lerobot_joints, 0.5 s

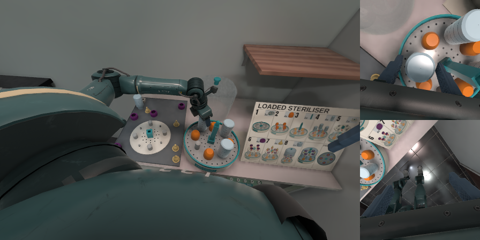R joints 106 52 -87 112 -75 101 -118, 404 -213 357, 0 0 -100, 0 -100 0, 110. L joints 66 52 -79 109 -116 70 28, 485 186 151, 30 -17 -94, -51 -86 -1, 66. Torso joints 491. Base. Head 36 49. Camera 92 46 596, 53 39 -75, 59 -80 0
{"right_j1.pos": 105.8, "right_j2.pos": 52.3, "right_j3.pos": -86.5, "right_j4.pos": 112.1, "right_j5.pos": -74.8, "right_j6.pos": 101.0, "right_j7.pos": -118.5, "right_grip.pos": 100, "left_j1.pos": 66.0, "left_j2.pos": 51.8, "left_j3.pos": -78.8, "left_j4.pos": 109.4, "left_j5.pos": -116.1, "left_j6.pos": 69.5, "left_j7.pos": 27.8, "left_grip.pos": 60, "t1.pos": 490.9, "forward.pos": 0.0, "left.pos": 0.0, "turn_left.pos": 0.0, "pan.pos": 36.4, "tilt.pos": 48.7}

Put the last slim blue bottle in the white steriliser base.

{"right_j1.pos": 105.8, "right_j2.pos": 52.3, "right_j3.pos": -86.5, "right_j4.pos": 112.1, "right_j5.pos": -74.8, "right_j6.pos": 101.0, "right_j7.pos": -118.4, "right_grip.pos": 100, "left_j1.pos": 68.1, "left_j2.pos": 52.7, "left_j3.pos": -77.3, "left_j4.pos": 110.7, "left_j5.pos": -113.5, "left_j6.pos": 72.1, "left_j7.pos": 27.4, "left_grip.pos": 60, "t1.pos": 490.9, "forward.pos": 0.0, "left.pos": 0.0, "turn_left.pos": 0.0, "pan.pos": 36.4, "tilt.pos": 48.7}
